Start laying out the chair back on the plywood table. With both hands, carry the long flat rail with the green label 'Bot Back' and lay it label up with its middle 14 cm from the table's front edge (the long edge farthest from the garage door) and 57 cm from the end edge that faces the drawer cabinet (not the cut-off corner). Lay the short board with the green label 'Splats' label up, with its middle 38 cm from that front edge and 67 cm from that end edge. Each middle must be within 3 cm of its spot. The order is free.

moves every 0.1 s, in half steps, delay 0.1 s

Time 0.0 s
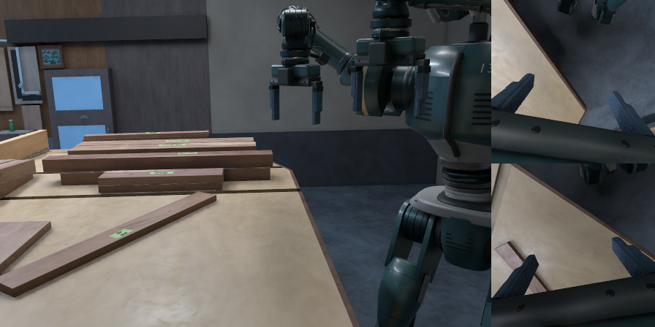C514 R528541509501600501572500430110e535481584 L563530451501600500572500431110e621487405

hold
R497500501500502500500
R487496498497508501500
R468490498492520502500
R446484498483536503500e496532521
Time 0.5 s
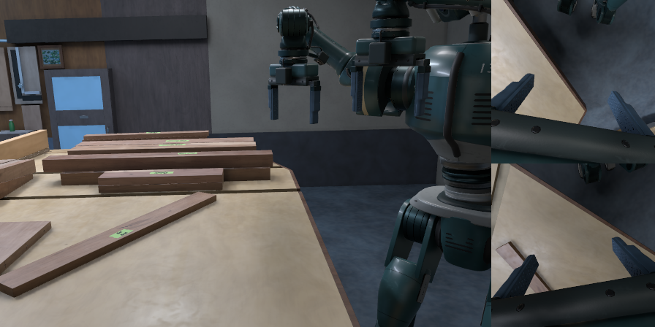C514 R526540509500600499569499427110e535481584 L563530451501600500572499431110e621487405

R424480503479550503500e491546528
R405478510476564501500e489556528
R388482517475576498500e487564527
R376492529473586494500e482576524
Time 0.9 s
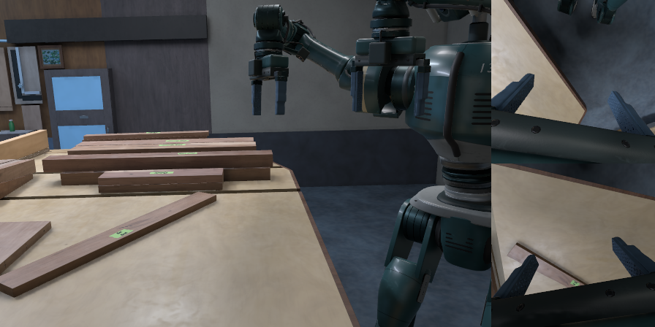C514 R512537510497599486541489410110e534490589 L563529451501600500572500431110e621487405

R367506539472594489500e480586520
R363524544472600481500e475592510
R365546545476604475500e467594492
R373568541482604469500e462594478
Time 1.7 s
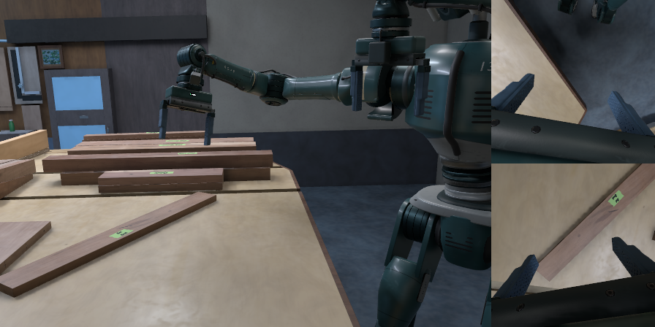C514 R461555524492594468414477454110e521527586 L563529451501600500572500431110e621486405

R443592477513580470500e459540420
R456580469516572475500e461530414
R466564468520564480500e467514419
R473548468523556487500e474506423
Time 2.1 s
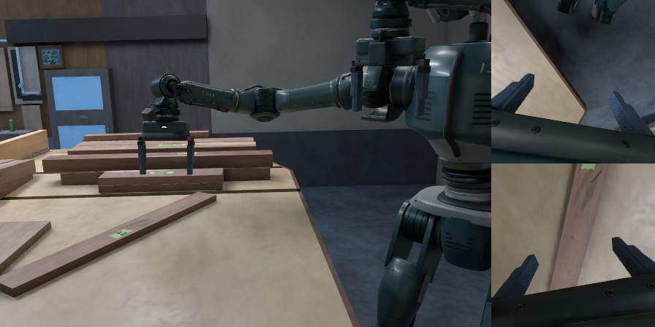C514 R447576518499598481401502515110e512536569 L563530451501600500572499431110e621487405

R479532474522548493500e479500434
R484520477518538498500
R488510482514530500500
R492506487512520500500
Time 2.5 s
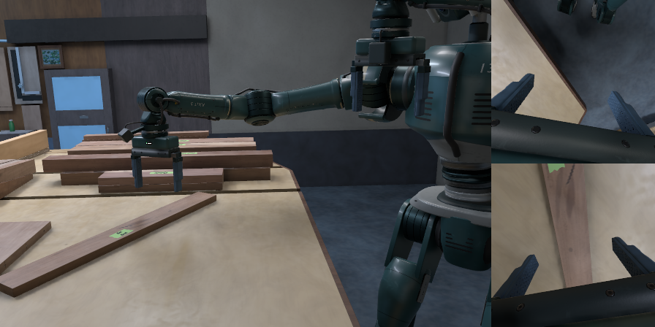C514 R443582513500600496411502546110e507537554 L563529451501600500572499431110e621487405

R494502494507512500500
hold
hold
R501504498500500500480
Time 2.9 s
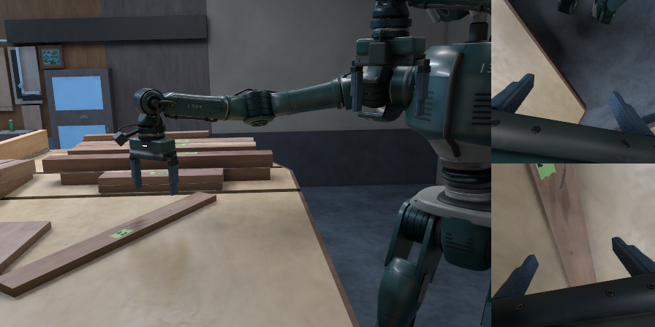C514 R442582512500600500415500553110e507537549 L563530451501600500572499431110e621487405

R504526498
R505550496
R503566499500498500500
R501570498
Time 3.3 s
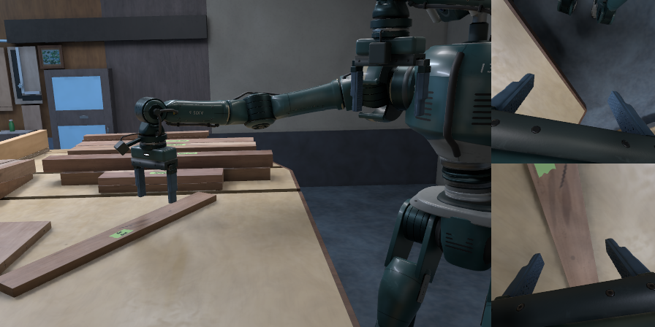C514 R443589511500600500415500553090e507539550 L563530451501600500572500431110e621487405

R500560500
R500542500
R500522500
R500506500499500502500
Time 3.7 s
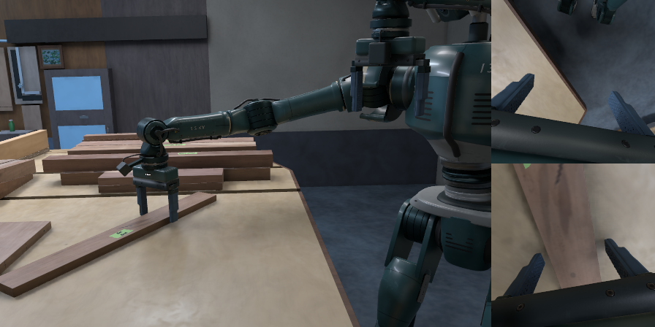C514 R443600511501600500415500552090e508543549 L563530451501600500572500431110e621487405

R500500500
R500500500500500500460
R500500500500500500460
R500500500500500500460
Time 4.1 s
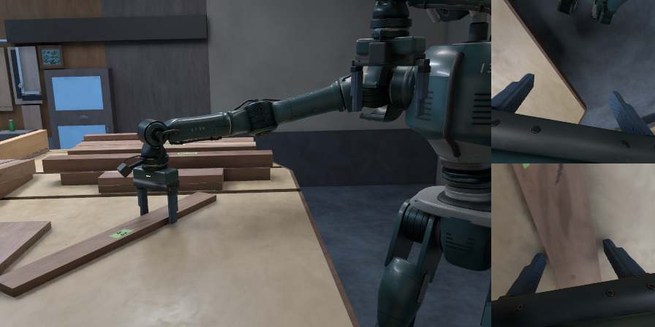C514 R443601511500600500415500552081e508543549 L563530451501600500572499431110e621487405

R500500500500500500460
R500500500500500500460
R500500500500500500490
R500500500500498500490 L497500501500498500500
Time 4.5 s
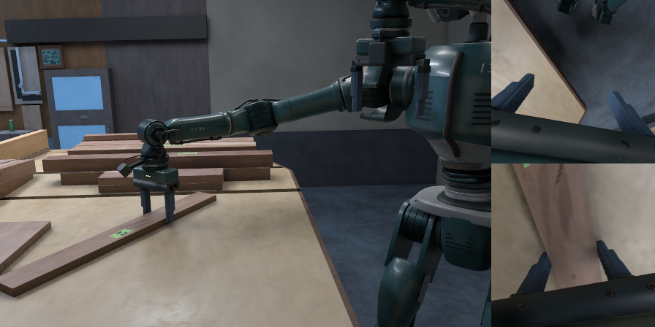C514 R443601511500600500415500552066e508543549 L563530451501600500572500431110e621487405

R499500504500490500490 L488502500503490499500
R499500509500478500500 L478506497507482500500
R498500511500468500500 L469510496509472501500
R496500509500464500500 L463512495509468501500
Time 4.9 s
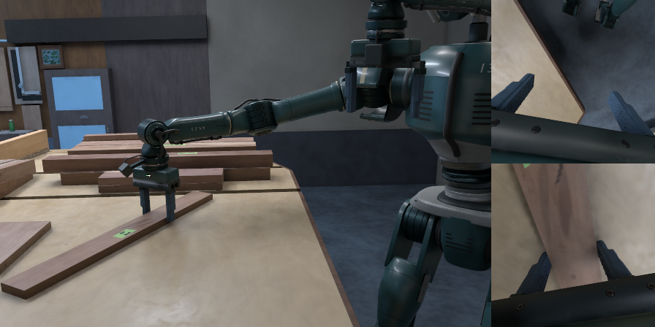C514 R443601512500600500410500544066e508543550 L560530451501600503578502438110e620487405

R493500510500462500500 L460516495510466499500
R493500510502462501500 L459520497512464500500
R494500506502462501500 L458522494511464502500
R493500503502460501500 L458524494511466502500
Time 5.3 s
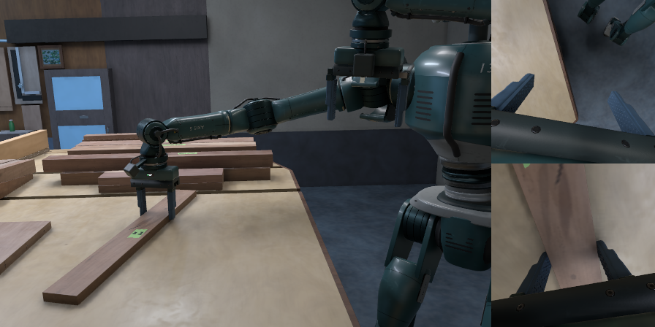C514 R442601514500600500402500518066e508543550 L552534450499599511591506460110e617490406

R493500500502460501500 L459526497512466500500
R491500499502462501500 L459528497512464500500
R492502497502462501500 L458532494511464502500
R493502493502460501500 L458534494511466502500
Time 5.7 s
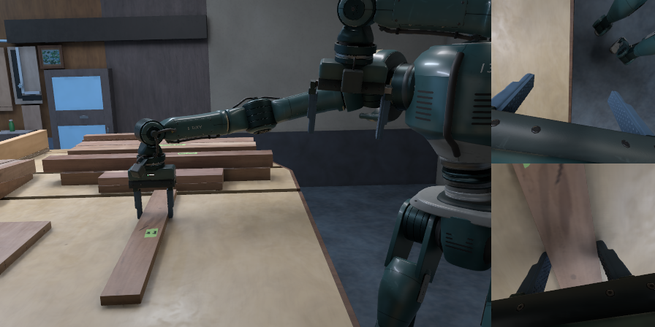C514 R440601514500600500400500491066e508542548 L543540449495598518599508485110e613494407

R494502491502460501500 L458536494512466500500
R494502491502460501500 L457540493512466500500
R493502488502460501500 L457542493509464501500
R495502485502460501500 L457544496509464501500
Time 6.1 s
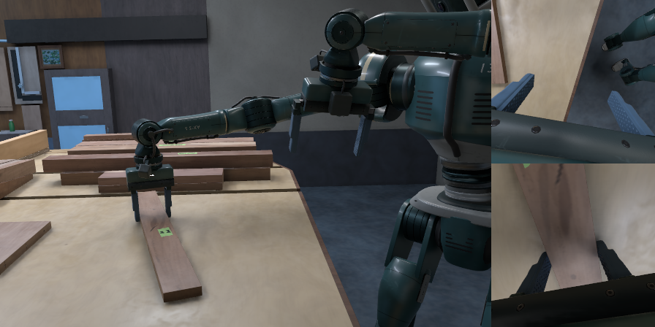C514 R439601513501600500407501464066e507541545 L534548447489597523599509511110e610500407

R497502483501460503500 L457548496512466500500
R498502482501460503500 L458550494512466500500e487526506
R497502479501460503500 L457554493511464502500e486526507
R498502477502462501500 L457556493511464502500
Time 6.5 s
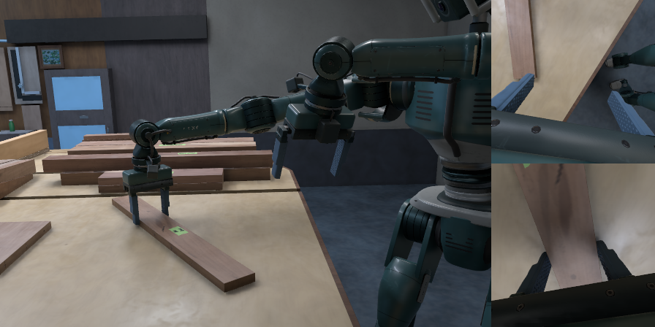C514 R439601509501600500420500440066e507540541 L525558446482595527593507537110e607506409

R499502480502466501500 L457560493512466500500
R499502483501474503500 L457560493512466500500
R501502491501484503500 L457562493511466502500
L458562494509466501500
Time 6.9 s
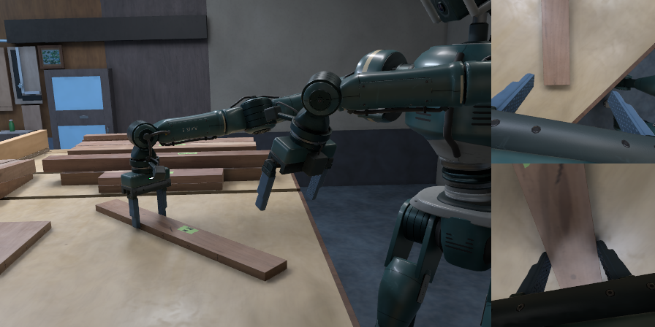C514 R439601505501600500434500425066e506540537 L516571445475592529580503560110e603513411

L464556493509470501500
L472544496506478502500
L486526496503488502500
R497502501 L496510499
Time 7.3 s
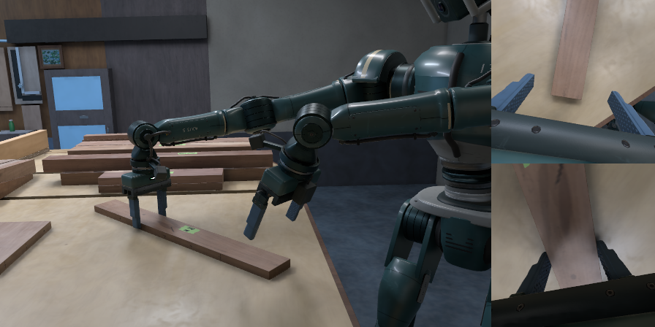C514 R439601505500600500435500424066e506540537 L509582444469591528567500574110e600521414

hold
hold
R497502501499500502500 L494526506500498500480
L486552510
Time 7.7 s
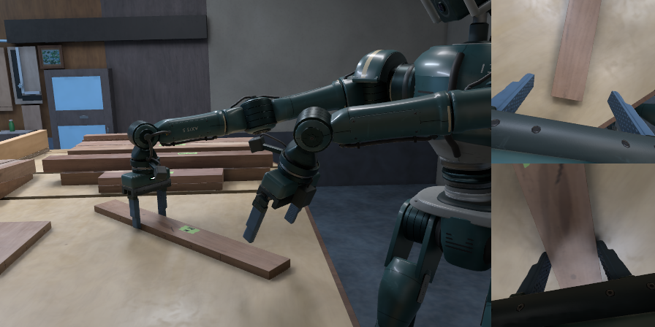C514 R439601505500600500435500424066e506540537 L509583444468590528567500575110e600522414

L484570513
L485572512498498499500
L489562510
L490544508
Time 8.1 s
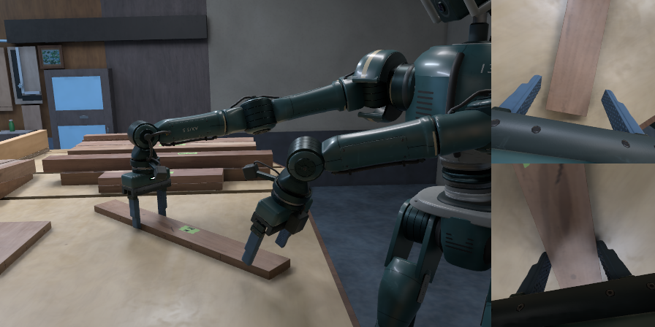C514 R439601505500600500435500424066e506540537 L506597446468591528566500576090e597530420

L495524504
hold
hold
L498500499500500500460
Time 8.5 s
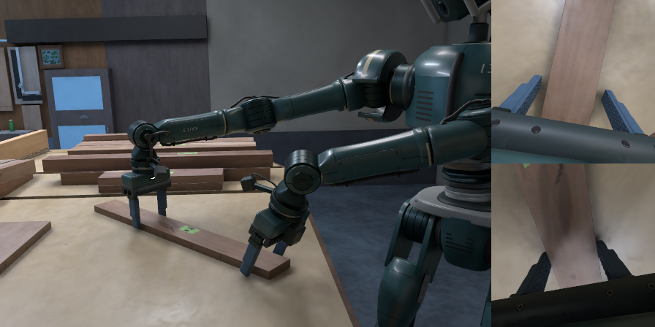C514 R439601505500600500435500424066e506540537 L506601447468591527565500576090e596534423

L498500499500500500460
L500500500500500500460
L500500500500500500460
L500500500500500500460
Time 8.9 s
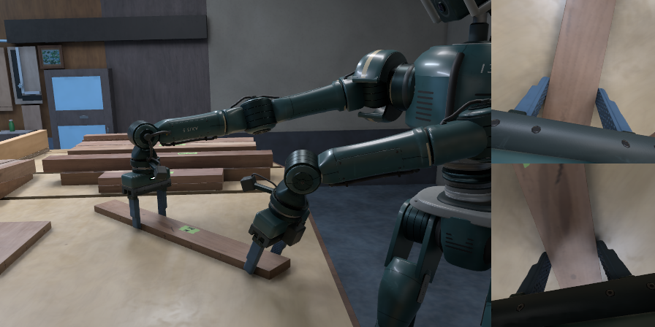C514 R439601505500600500435500424066e506540537 L505601447468591527565500576066e596534423

L500500500500500500490
R498500499 L500496500500500500490
R500480500 L503478499500500500490
R502460497 L506458499
R507448497 L509450497
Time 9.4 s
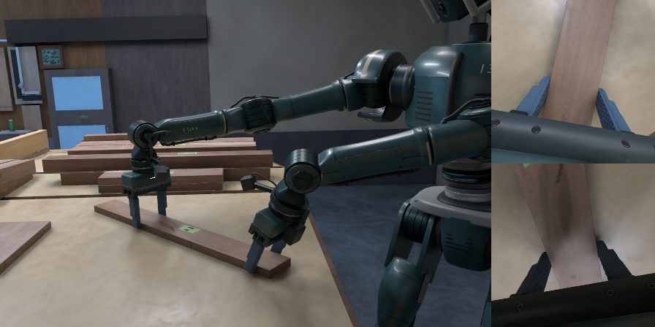C514 R439600505501600500435500424066e506540538 L506600447468591527565500576066e596533422

R511454495 L512454496
R507472497 L508472496
L503490499
hold
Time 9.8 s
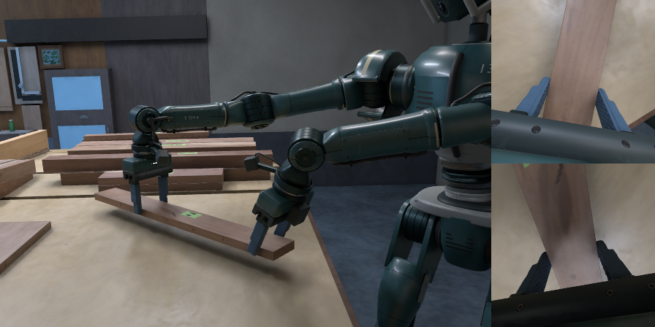C514 R441591504500600500435500424066e506537542 L507591446468591527565501576066e597527418

hold
R517488492500504500500 L515490488502504501500
R538480486500508500500 L529480474502506501500
R560476482500512500500 L542476458502512501500
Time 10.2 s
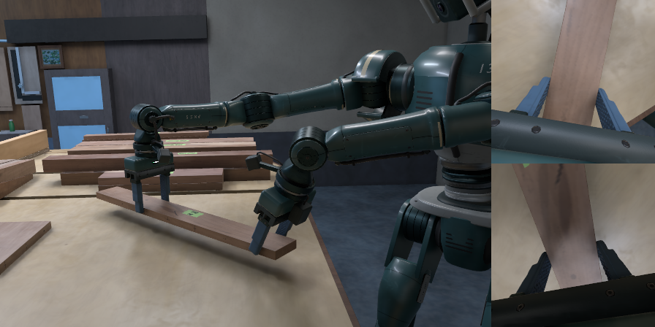C514 R442591504500600500435500424066e506537543 L508591445468591527566500576066e598526417

R576478483500518500500 L546480449500516500500
R585484479500520500500 L544486440500520500500
R590490480498522499500 L542490436500522500500
R591496478498524499500 L538498434501524498500
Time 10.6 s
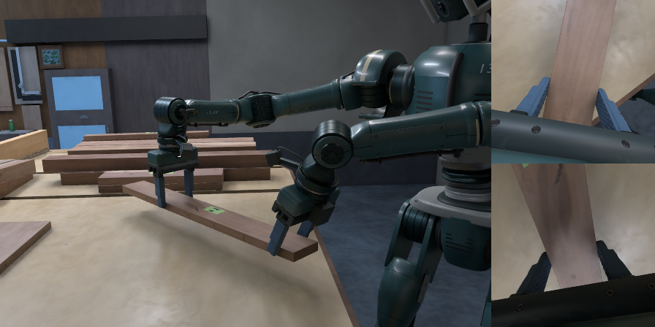C514 R459587499499600501426500433066e508539554 L518587433471591531574501567066e606524407

R591502478498524499500 L534504437501524498500
R591508478498524499500 L531512439500524500500
R590516480498524499500 L527518441500524500500
R587524480497524498500 L522528445500524500500
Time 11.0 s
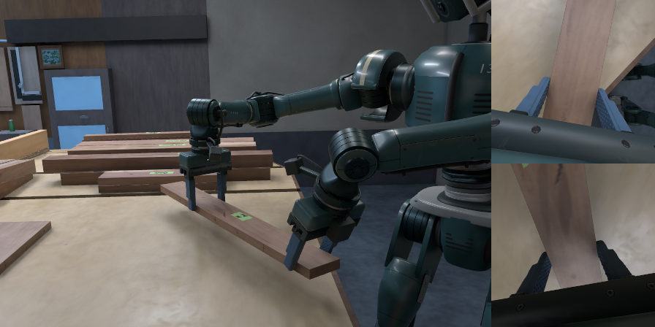C514 R475588496499600501417500445066e510540562 L524588421476591535583500555066e611527401

R581534482497524498500 L517536449498522499500
R566542483498520499500 L512544460498518499500
R548544489498514499500 L509548472498514499500
R529540493498508499500 L505542484
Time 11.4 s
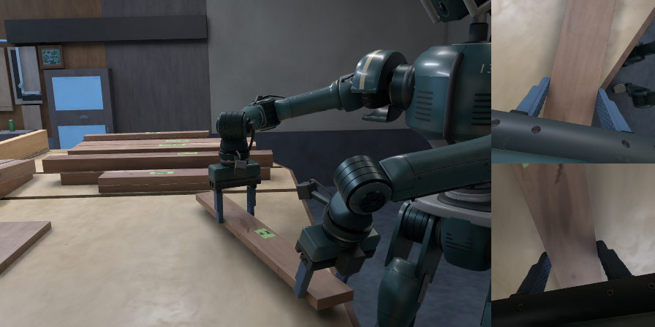C514 R493596492500600501408500460066e512543564 L528596410483590540592500539066e610532403

R512530496 L503534492498502499528
R506514499 L499518497
L498506499
hold
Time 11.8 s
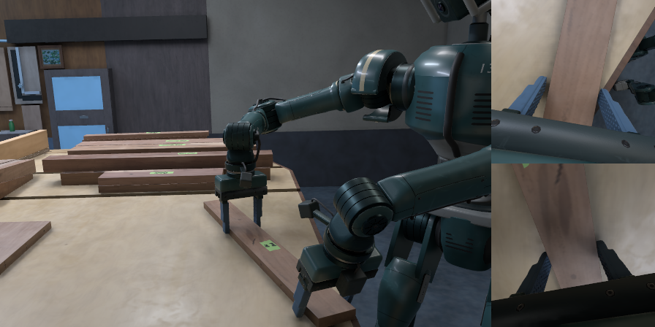C514 R496601491500600501407500462066e512545564 L529602409484590540593500537081e608536406

hold
hold
L502496501
L504468501
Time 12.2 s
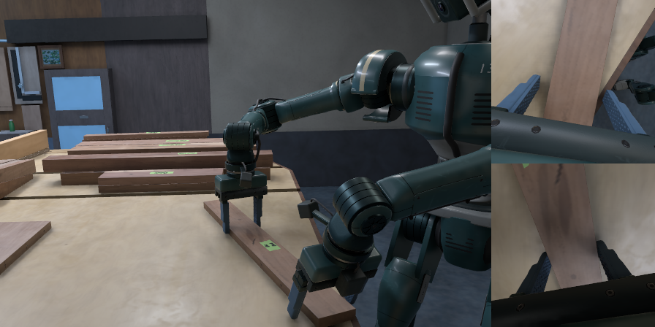C514 R496601491500600501407500462066e512545564 L529602409485591540593499538093e608536406

R504502498498502499500 L510436499
R509502501498510499500 L522412500e532442459
R517500504500518500500 L537406498500502500500
R524498506500528500500 L554410497
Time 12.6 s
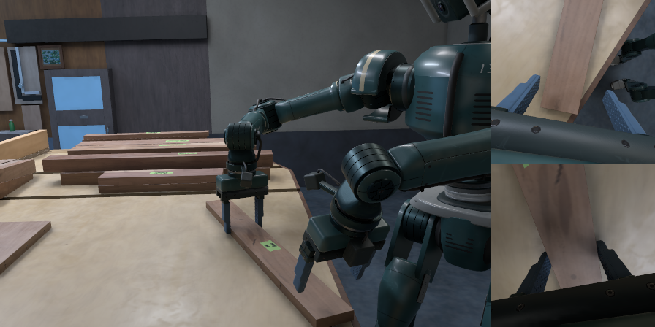C514 R497601491500600500406500465066e512545565 L532588409484591539593500538094e613529400

R529498507500534500500 L567422496
R530498505500536500500 L567442496
R528498504500532500500 L557462497
R523498501500526500500 L534480499
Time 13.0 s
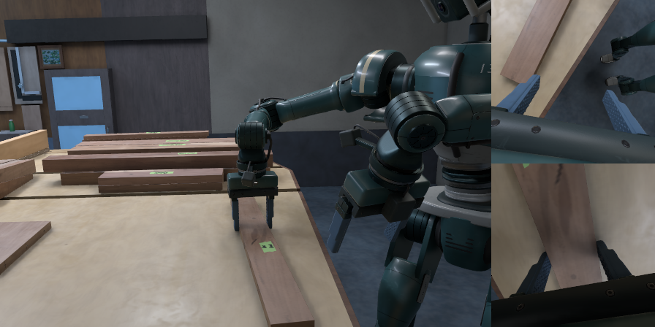C514 R503601493500600500401500489066e513545567 L545573408484591539593500537094e627519390

R516500501500518500536
R507500500500510500500
hold
hold
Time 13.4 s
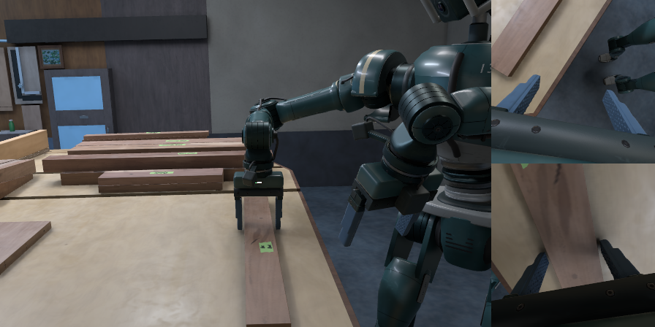C514 R505601493500600500400500501082e514545567 L548572408484591539593500537094e631518388

hold
hold
hold
hold
R495468504
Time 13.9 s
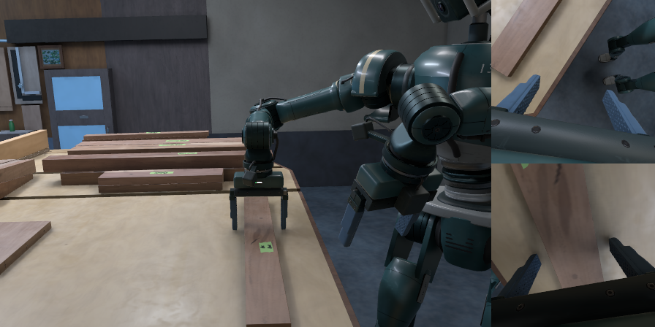C514 R506601493500600500400500501102e514545567 L548572408485591540593500537094e631518388

R486436510500502500500
R471420522498514503500
R458426535497526505500
R447434544498532506500
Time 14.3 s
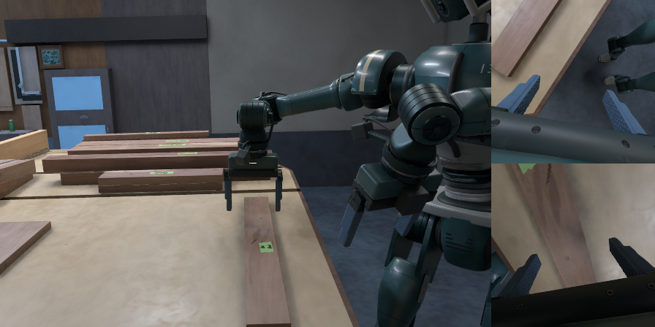C514 R501588496498600499400498507102e513541570 L548572408485591540593500537094e631518388

R438446550498536506500
R433454554498536506500
R432462560498536506500
R431466565497536508500
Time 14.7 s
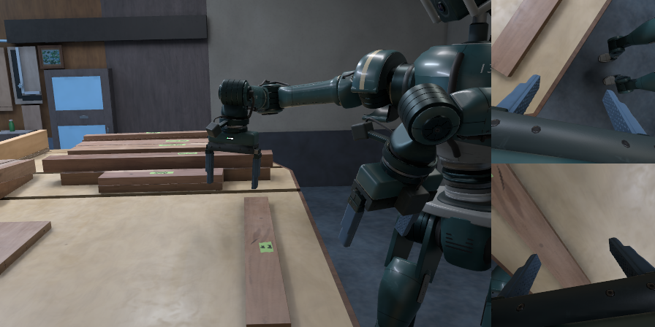C514 R488577507494600499406494532102e515533577 L548572408485591540593500537094e631518388

R427472567497536508500
R427476572497536508500
R426482576497536508500
R427484579497536508500
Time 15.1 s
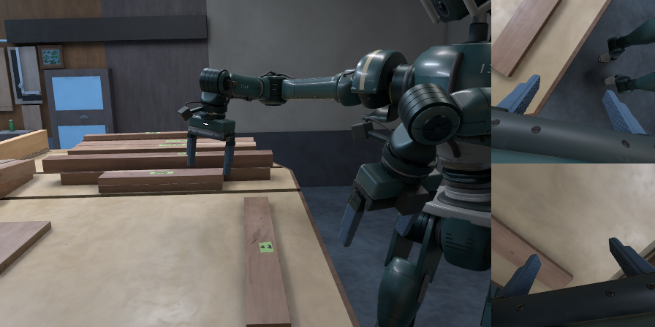C514 R475572519489599499416491553102e519528584 L548572408484591540593500537094e631518388

R427488582497536508500
R429492583497534508500
R432496585500534507500
R436498587500536507500
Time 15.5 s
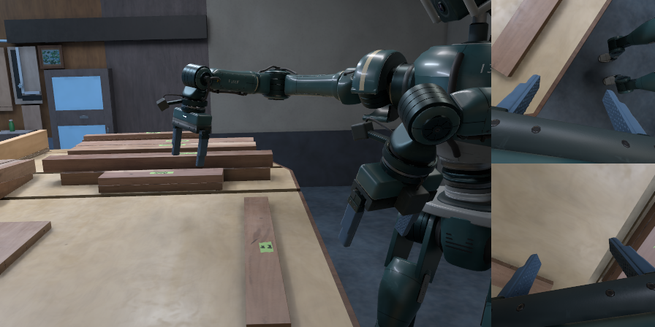C514 R458569538483599501436489576102e522524588 L548572408484591540593500537094e631518388

R439500589497536508500
R444504590497536508500
R448508590497536508500
R452510588499536509500
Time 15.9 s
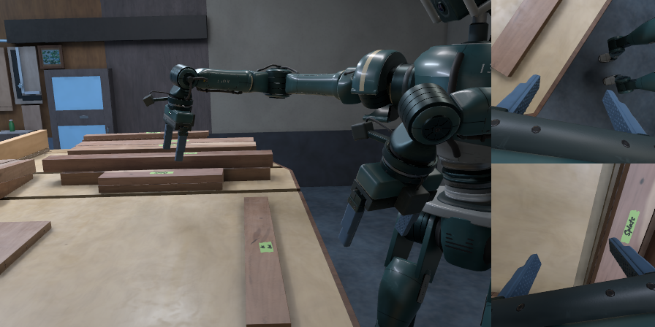C514 R445569557479598504458487590102e523523589 L548572408484591540593500537094e631518388

R457512591499536509500
R465516590497536508500
R472518587498534506500
R478516574498528506500
